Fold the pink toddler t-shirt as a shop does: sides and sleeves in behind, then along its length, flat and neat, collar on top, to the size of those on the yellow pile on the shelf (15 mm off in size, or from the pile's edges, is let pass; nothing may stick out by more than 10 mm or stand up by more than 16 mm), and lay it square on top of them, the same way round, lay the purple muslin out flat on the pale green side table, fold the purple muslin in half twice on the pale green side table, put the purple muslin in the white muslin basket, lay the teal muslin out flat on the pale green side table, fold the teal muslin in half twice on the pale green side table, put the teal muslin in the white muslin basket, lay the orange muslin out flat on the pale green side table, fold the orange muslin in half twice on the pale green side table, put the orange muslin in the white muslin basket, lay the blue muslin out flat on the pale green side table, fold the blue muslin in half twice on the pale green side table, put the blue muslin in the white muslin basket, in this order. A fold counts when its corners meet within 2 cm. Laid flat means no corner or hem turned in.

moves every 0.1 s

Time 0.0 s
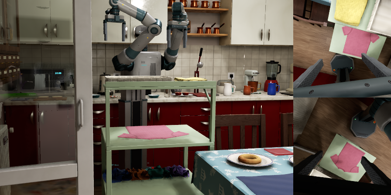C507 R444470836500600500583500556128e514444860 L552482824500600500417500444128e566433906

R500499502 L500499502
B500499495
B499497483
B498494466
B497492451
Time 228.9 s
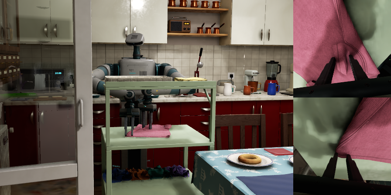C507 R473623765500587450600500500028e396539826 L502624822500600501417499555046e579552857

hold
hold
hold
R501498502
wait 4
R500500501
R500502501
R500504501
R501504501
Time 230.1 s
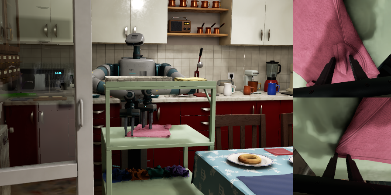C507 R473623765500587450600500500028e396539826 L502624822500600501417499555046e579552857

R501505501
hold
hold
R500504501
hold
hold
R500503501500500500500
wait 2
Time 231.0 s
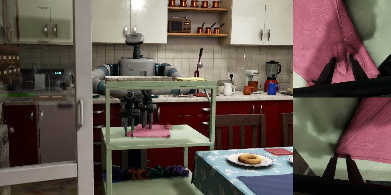C507 R473623765500587450600500499028e397539826 L502624822500600501417499555046e579552857

R500503501500500500492 L501499501500500500492
hold
L501499500500500500492
R500503501500500500492 L500499500
L500499500499500500492
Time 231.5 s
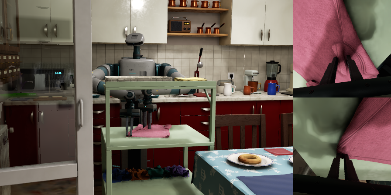C507 R473623765500586450600500499013e397539826 L502624822500600501417499555023e579552857

R500503502501500500494
L500500501500500500492
R500503502501500500497
L500500501500500500493
hold
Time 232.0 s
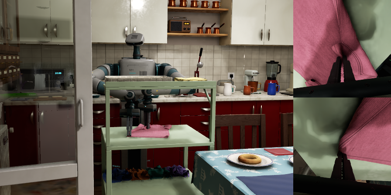C507 R473623765500587450600500499003e397539826 L502624822500600501417499555008e579552857

L500499501500500500497
R500503501500500500497
L501499501500500500497
hold
hold
hold
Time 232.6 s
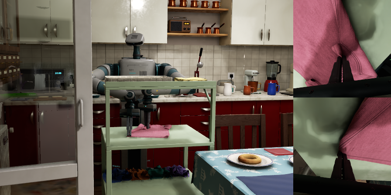C507 R473623765500586450600500499003e397539826 L502624822500600500417499555004e579552857

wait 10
R501496501501500505500 L501496501499500501500
R502489500501499509500 L503493503499499503500
R507482500500499516500 L505490504498499506500
R512478500500500520500 L508490506498500509500
R517481501500500524500 L509491508497500511500
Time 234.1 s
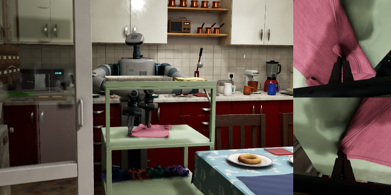C507 R475619764489586450599513500003e405535824 L503621823495600499416496555004e584552859

R519486501500500525500 L511494509497500512500
R519495501500500524500 L511497509497500513500
R518502501499500521500 L510500509498500514500
R516507502499500518500 L509503509498500513500
R514509502499500514500 L508503508498500512500
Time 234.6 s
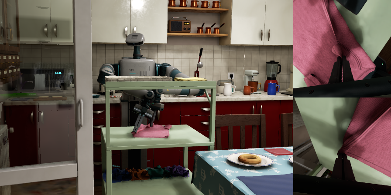C507 R482618764463579451590543500003e431534823 L507620826477597495418484555004e598556869

R509507502499500509500 L505503506498500508500
L502501503499500505500
R500501501500500502500
hold
hold
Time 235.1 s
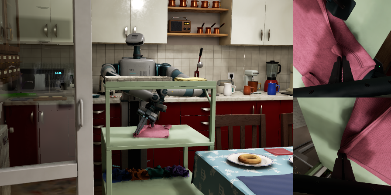C507 R484620765456575450586550500003e440536824 L509621827470595494420478556004e603558874

L500499501
R501499501 L498499501500500501500
R501499501500500499500 L494500501499500503500
R502500500500500498500 L489500501499500505500
R502500500 L487501502498500507500
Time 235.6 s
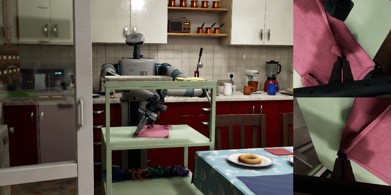C507 R485620765457575451587550500003e440536824 L507622827468594493420477556004e603559874

R503500500499500497500 L485501502498500508500
R503499501 L485501502498500509500e502509506
R503499501499500498500 L486500502498500508500
hold
R500499501500500499500
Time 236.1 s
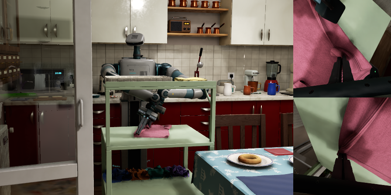C507 R486620764459576450588547499003e439537824 L502622828458590491423470556004e604563876

hold
hold
hold
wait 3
R498499500
hold
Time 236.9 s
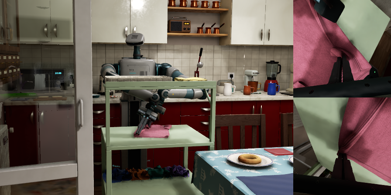C507 R486620764459576450588547499003e439536824 L502622828457590491423469556004e604563877

hold
R499499501
hold
hold
R499499501500500500517 L499499501500500500516
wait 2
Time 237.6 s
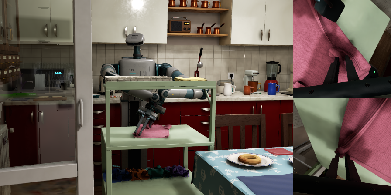C507 R486620764459576450588547499020e439536824 L502622828457590491423469556020e604563877

hold
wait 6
R503485504500500498500 L502486501501500498500
R505473507500500495500 L505474502501499497500
R501468510501500490500 L506467503502495496500
R494473513503501485500 L507470505502490496500
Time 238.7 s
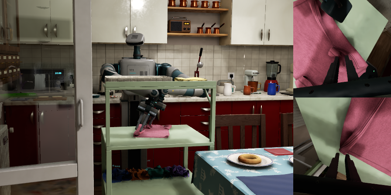C507 R487613766464579450591541500020e436532823 L504615828460591491421471554020e604559875

R488478515504501482500 L506473506503487496500
R486480516504501480500 L507475505503485496500
R486480516504501480500 L507476506503484496500
R486481516504501480500 L508476506503484496500
R486481516504501480500 L507476506503484496500
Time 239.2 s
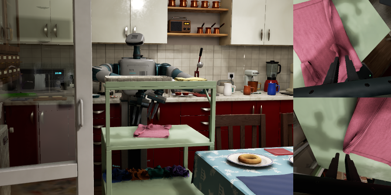C507 R482605772486588455599515500020e413527823 L507605830467594487410474535020e605553874

R486482515504501481500 L507478506503485496500
R490486511503501486500 L505484504
L503491503501494499500
R499497504501500497500
L501498501
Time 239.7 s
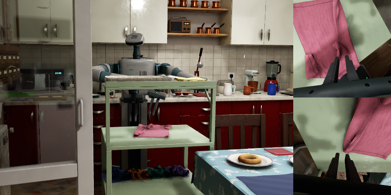C507 R479601775500591458600500499020e398527825 L508601832472595485406475523020e605549872

hold
hold
R499499501
R500499501500500499492 L499500501500502500500
R501501502501500497500 L497501500499507499500
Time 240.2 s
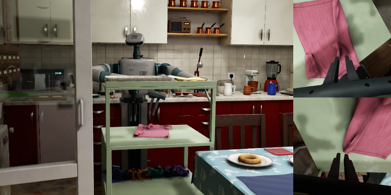C507 R479602776500591458600500499012e398527825 L508600831471595486406475524020e605549872

R502504504502500495494 L494504499497514499500
R503506506502499494500 L491505499496519498500
R503507506502499493497 L489506499496521498500
R503506506502499493500 L489506499496522498500
R504507506503499493500 L490506499496522498500
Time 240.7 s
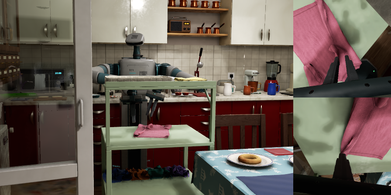C507 R480604777508592461600491500000e394529826 L505603831470595489415479549020e603549870

R504507506503499493500 L491506499496522498500
R504507506503499493500 L491506499496522498500e491498493
R504506506503500493500 L490506499496522498500
R504506506503500493500 L490506499496522498500
R504507507503500493500 L490506499496522498500
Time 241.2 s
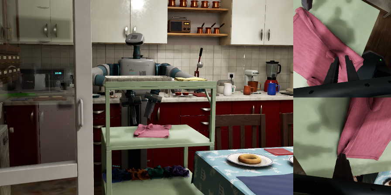C507 R482607779517592465598482500000e390533827 L501606830470595493434485573020e599549868

R504507506502499493500 L490506499496522499500
R504507506502499492500 L490506498495522499500
R504507506502499492500 L490506499495522498500
R504507507503499492500 L490506499495522498500
R504506506503499493500 L490506499496522498500
